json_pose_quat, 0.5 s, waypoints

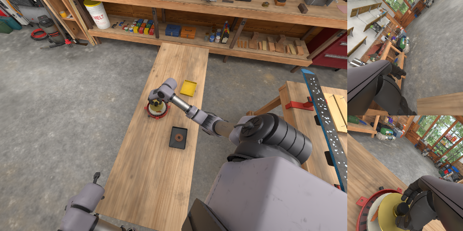R 540 -340 96, 0 -1 -100, 89 46 -1, 36, tips 15 21 125, 23 73 126, 5 72 125, -11 40 66, -27 37 59. L 451 294 159, -10 21 -97, -69 -72 -9, 96, tips 15 12 123, 26 -105 124, 5 -106 125, -16 -106 122, -40 -102 103. Base. Camera 193 -50 831, 23 -34 -91, -83 -55 0
{"right": {"position": [0.540, -0.340, 0.096], "rotation": [0.004, 0.519, 0.855, -0.006], "gripper": 0.036, "thumb": [0.015, 0.021, 0.125], "index": [0.023, 0.073, 0.126], "middle": [0.005, 0.072, 0.125], "ring": [-0.011, 0.040, 0.066], "little": [-0.027, 0.037, 0.059]}, "left": {"position": [0.451, 0.294, 0.159], "rotation": [0.080, -0.923, 0.367, 0.084], "gripper": 0.096, "thumb": [0.015, 0.012, 0.123], "index": [0.026, -0.105, 0.124], "middle": [0.005, -0.106, 0.125], "ring": [-0.016, -0.106, 0.122], "little": [-0.040, -0.102, 0.103]}, "base": [0.000, 0.000, 0.000]}

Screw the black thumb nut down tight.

{"right": {"position": [0.540, -0.341, 0.098], "rotation": [-0.001, 0.011, 1.000, -0.002], "gripper": 0.024, "thumb": [0.015, 0.028, 0.124], "index": [0.023, 0.066, 0.125], "middle": [0.005, 0.066, 0.125], "ring": [-0.011, 0.040, 0.067], "little": [-0.027, 0.037, 0.060]}, "left": {"position": [0.451, 0.295, 0.159]}}
